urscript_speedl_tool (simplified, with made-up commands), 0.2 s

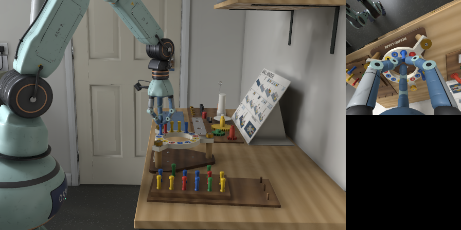R -36 342 1246, 2 100 1, 80 -3 60, 9, tips 0 -12 146, 12 6 146, -11 6 146. Base. Camera 485, 0 25 97, 100 -2 0

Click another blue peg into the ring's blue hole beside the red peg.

speedl(in_tool([-0.145, -0.045, -0.029, 0.00, -0.01, 0.11]), a=5)
rq_move(213)
set_thumb([0.000, -0.029, 0.003])
set_index([0.020, 0.014, 0.004])
set_middle([-0.023, 0.013, 0.003])
set_base([0.000, 0.000, 0.00])
